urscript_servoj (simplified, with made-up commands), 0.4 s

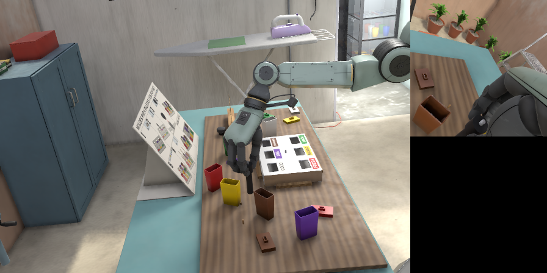R joints 17 35 60 29 -71 -54, 752 -96 144, 1 0 -100, 84 55 1, 17, tips 20 38 148, 30 76 150, 7 72 150, -13 50 69. Torso joints 782. Base. Camera 986 843 724, -12 -89 -44, -97 19 -12
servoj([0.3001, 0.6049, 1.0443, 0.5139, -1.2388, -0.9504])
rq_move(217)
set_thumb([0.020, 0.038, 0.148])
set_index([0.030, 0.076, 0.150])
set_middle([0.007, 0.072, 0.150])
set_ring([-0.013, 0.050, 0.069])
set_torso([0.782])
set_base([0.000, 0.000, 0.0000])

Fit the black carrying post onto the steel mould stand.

servoj([0.4703, 0.6494, 1.0027, 0.6230, -1.4742, -1.2993])
rq_move(249)
set_thumb([0.022, 0.058, 0.141])
set_index([0.029, 0.064, 0.146])
set_middle([0.007, 0.064, 0.146])
set_ring([-0.013, 0.052, 0.068])
set_base([0.000, 0.000, 0.0001])
